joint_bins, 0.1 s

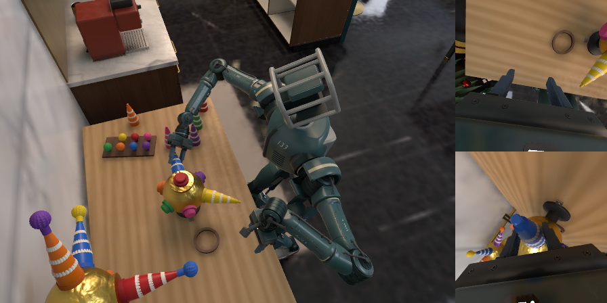R joints 87 64 -104 106 -48 18 -107, 523 -159 133, 46 76 -46, -71 0 -71, 44. L joints 112 85 -80 130 102 -103 46, 334 337 269, 25 0 -97, -1 -100 0, 66. Torso joints 333. Base. Camera 530 687 1334, -17 -56 -81, -95 31 -1

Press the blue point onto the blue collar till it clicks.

128 128 128 128 128 128 128 150 128 128 128 128 128 128 128 153 128 128 128 128
